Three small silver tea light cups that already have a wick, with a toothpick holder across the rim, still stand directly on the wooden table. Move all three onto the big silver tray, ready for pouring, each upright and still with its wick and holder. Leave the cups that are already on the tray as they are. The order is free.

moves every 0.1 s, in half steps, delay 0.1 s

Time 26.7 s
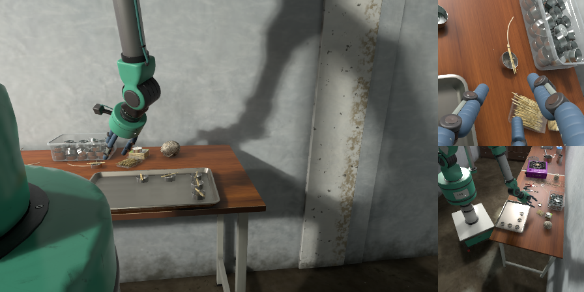C516 R410574496448571548448429548061e448406404

R449516532500470502500
R461512524500478502500
R473510517500486500500
R486504509
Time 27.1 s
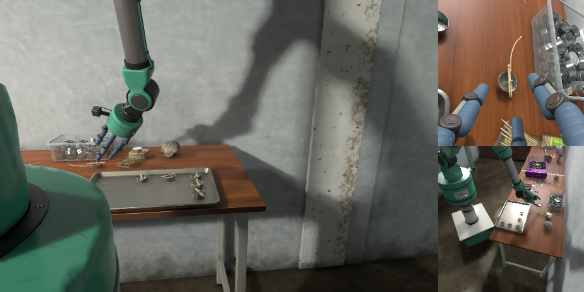C516 R400577503439571537440429537061e446414411

R492500502500498500500
hold
hold
hold
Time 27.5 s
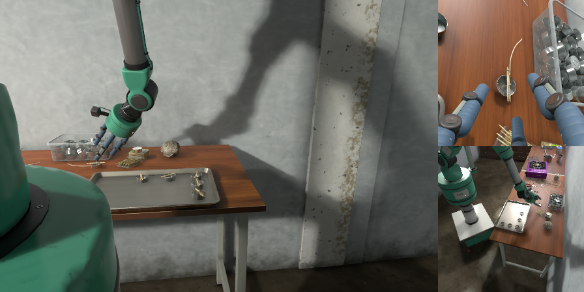C516 R399577503439571536439429536061e445415412

hold
R500500500
R500500502
hold
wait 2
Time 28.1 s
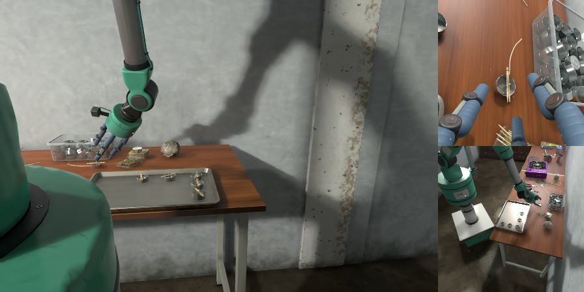C516 R399577503439571536439429536061e445415412

R492508506500496500500
R482516511500492502500
R469530517502490502500
R465536519502488500500
R465534521
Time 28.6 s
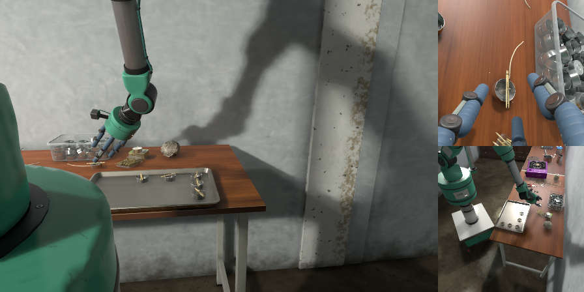C516 R395581505437570533438429533061e444420415

R471528517500496500500
R480520507
R488512505
hold
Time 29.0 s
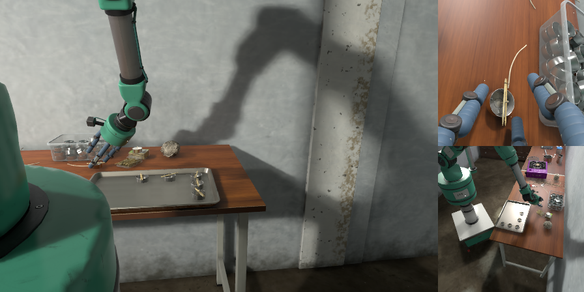C516 R389587509435570530437429530061e440427418

hold
R500498500
R500500500500500500484
hold
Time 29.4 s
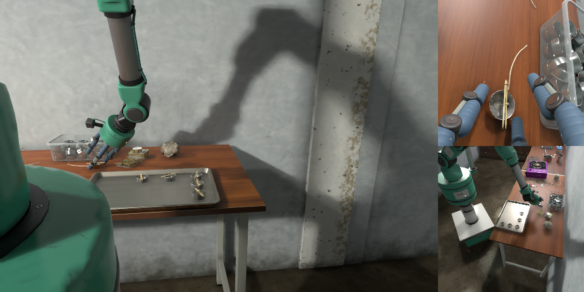C516 R389588509436570531437429530061e440428419

hold
R500498500
hold
hold
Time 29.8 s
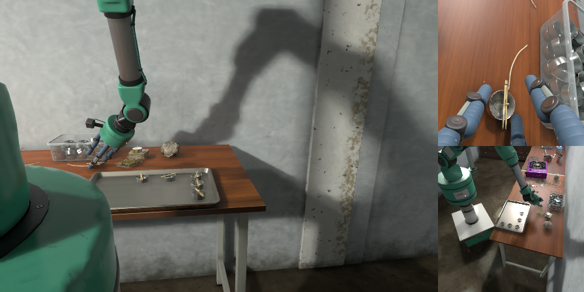C516 R389588509435570530437429530046e440428419

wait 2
R500486500
R502470498
R506450492500504500500
R515444481500510500500
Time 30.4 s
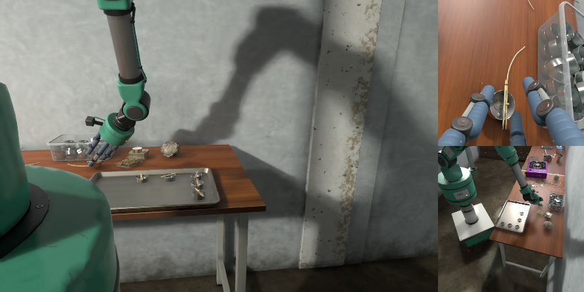C516 R389585509435570531437429530045e440426418

R530448463500518500500
R544464446500522500500
R553482436500528500500
R555494432500530500500
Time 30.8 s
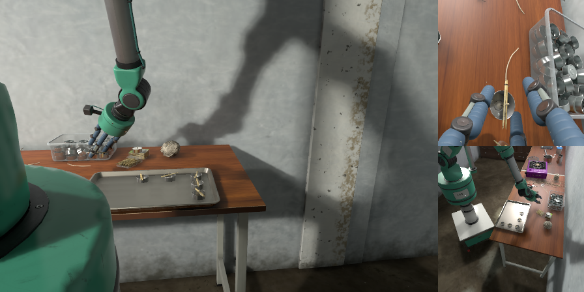C516 R396575501440570539442428538045e442410408

R555500430498532500500
R555500432498532500500e509466466
R557502428500532500500e509468466
R559506428500530500500e509476472
